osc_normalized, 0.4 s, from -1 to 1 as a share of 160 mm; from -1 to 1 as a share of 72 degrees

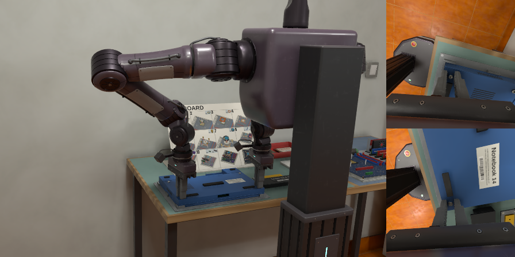R 233 -24 44, 0 0 -100, 99 -11 0, 14. L 231 275 44, 0 0 -100, 98 18 0, 14. Base. Camera -911 690 570, 90 -36 -24, -36 -93 2

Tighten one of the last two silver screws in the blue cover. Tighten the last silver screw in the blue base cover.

[0.004, 0.000, 0.005, -0.001, 0.001, 0.399, 1.00, -0.004, 0.003, 0.003, -0.001, 0.000, 0.401, 1.00, 0.000, 0.000, 0.000]
